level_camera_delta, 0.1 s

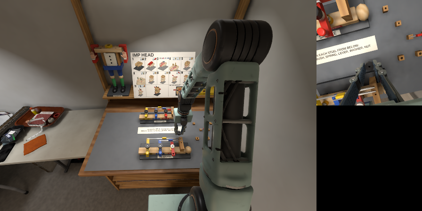R 134 647 451, 0 100 0, 100 0 4, 26. Base. Camera 1588, 0 68 73, 100 0 0

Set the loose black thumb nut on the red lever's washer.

R496462491500473501474 B500500500
